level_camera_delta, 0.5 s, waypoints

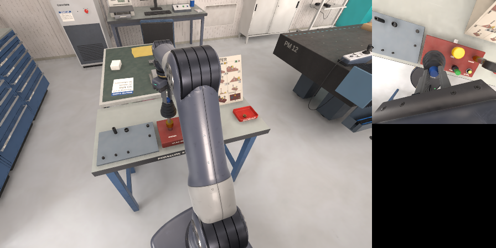R -86 491 618, -1 100 1, 66 0 75, 24. Camera 1552, 0 73 68, 100 0 0

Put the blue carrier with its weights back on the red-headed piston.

R500502500500500500477
